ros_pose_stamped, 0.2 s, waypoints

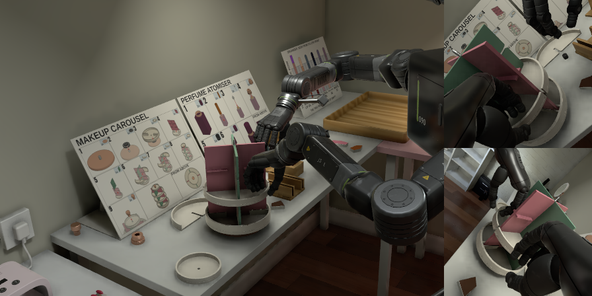R 435 -211 939, 20 19 -96, 65 71 27, 18, tips 15 31 124, 21 63 125, 3 63 125, -12 64 121, -27 66 109. L 491 -53 914, 13 -12 -98, -60 78 -17, 18, tips 15 -30 124, 21 -63 125, 4 -63 125, -13 -63 121, -28 -66 110. Base. Camera 708 1151 1524, -8 -92 -37, -99 11 -6
right_pose: {position: {x: 0.4349, y: -0.2108, z: 0.9390}, orientation: {x: 0.360, y: 0.923, z: 0.124, w: 0.060}}
right_gripper: {position: 0.0175}
right_thumb: {thumb_x: 0.0150, thumb_y: 0.0306, thumb_z: 0.1241}
right_index: {index_x: 0.0213, index_y: 0.0634, index_z: 0.1253}
right_middle: {middle_x: 0.0035, middle_y: 0.0629, middle_z: 0.1247}
right_ring: {ring_x: -0.0123, ring_y: 0.0636, ring_z: 0.1214}
right_little: {little_x: -0.0273, little_y: 0.0657, little_z: 0.1095}
left_pose: {position: {x: 0.4906, y: -0.0530, z: 0.9140}, orientation: {x: -0.322, y: 0.943, z: -0.077, w: 0.043}}
left_gripper: {position: 0.0178}
left_thumb: {thumb_x: 0.0151, thumb_y: -0.0301, thumb_z: 0.1241}
left_index: {index_x: 0.0206, index_y: -0.0629, index_z: 0.1251}
left_middle: {middle_x: 0.0037, middle_y: -0.0629, middle_z: 0.1251}
left_ring: {ring_x: -0.0131, ring_y: -0.0632, ring_z: 0.1214}
left_little: {little_x: -0.0279, little_y: -0.0660, little_z: 0.1097}
base: {forward: 0.0000, left: 0.0000, turn_left: 0.000}

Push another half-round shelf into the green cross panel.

right_pose: {position: {x: 0.4348, y: -0.2108, z: 0.9390}, orientation: {x: 0.360, y: 0.923, z: 0.124, w: 0.060}}
right_gripper: {position: 0.0178}
right_thumb: {thumb_x: 0.0150, thumb_y: 0.0307, thumb_z: 0.1241}
right_index: {index_x: 0.0213, index_y: 0.0640, index_z: 0.1253}
right_middle: {middle_x: 0.0035, middle_y: 0.0625, middle_z: 0.1247}
right_ring: {ring_x: -0.0123, ring_y: 0.0637, ring_z: 0.1214}
right_little: {little_x: -0.0272, little_y: 0.0658, little_z: 0.1095}
left_pose: {position: {x: 0.4814, y: -0.0422, z: 0.9289}, orientation: {x: -0.322, y: 0.943, z: -0.078, w: 0.043}}
left_gripper: {position: 0.0186}
left_thumb: {thumb_x: 0.0150, thumb_y: -0.0293, thumb_z: 0.1241}
left_index: {index_x: 0.0207, index_y: -0.0628, index_z: 0.1251}
left_middle: {middle_x: 0.0038, middle_y: -0.0624, middle_z: 0.1251}
left_ring: {ring_x: -0.0131, ring_y: -0.0633, ring_z: 0.1214}
left_little: {little_x: -0.0278, little_y: -0.0661, little_z: 0.1096}
base: {forward: -0.0001, left: -0.0002, turn_left: 0.000}
